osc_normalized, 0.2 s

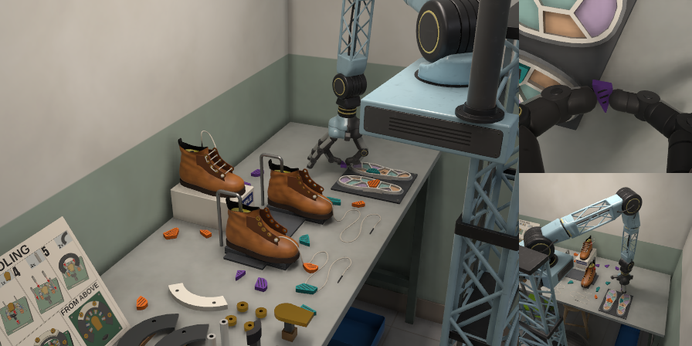R 486 -339 44, 5 2 -100, 89 45 5, 11, tips 0 -21 158, 30 107 170, 0 13 160, -30 108 170. Camera -323 1329 945, 51 -73 -45, -83 -55 -3

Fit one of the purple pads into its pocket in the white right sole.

[-0.298, -0.126, 0.054, -0.003, -0.006, 0.354, 1.00, 0.000, 0.000, 0.000, 0.000, 0.012, -0.005, 0.000, 0.000, 0.000, 0.000, 0.018, -0.013]
